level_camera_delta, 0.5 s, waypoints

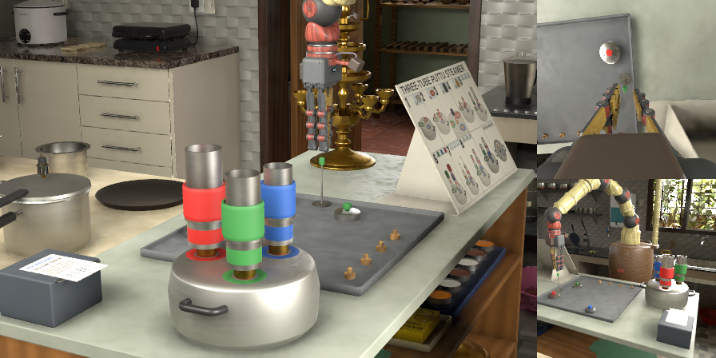R 110 421 1862, 1 100 0, 51 0 86, 26. Base. Camera 571, 0 26 96, 100 1 0

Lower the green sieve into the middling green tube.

R498532497 B500500500
